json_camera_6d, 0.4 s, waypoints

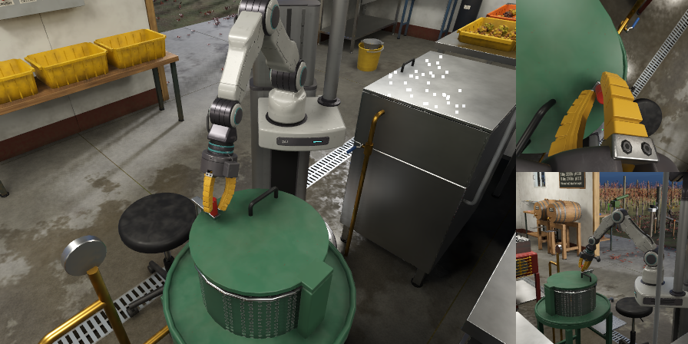R -117 92 921, -16 95 25, -98 -12 -18, 23. Camera 1598, -1 -80 -60
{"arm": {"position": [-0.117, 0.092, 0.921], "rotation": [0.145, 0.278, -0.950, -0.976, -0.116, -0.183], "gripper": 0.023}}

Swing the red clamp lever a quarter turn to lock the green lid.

{"arm": {"position": [-0.114, 0.090, 0.924], "rotation": [0.133, 0.278, -0.951, -0.979, -0.114, -0.170], "gripper": 0.016}}
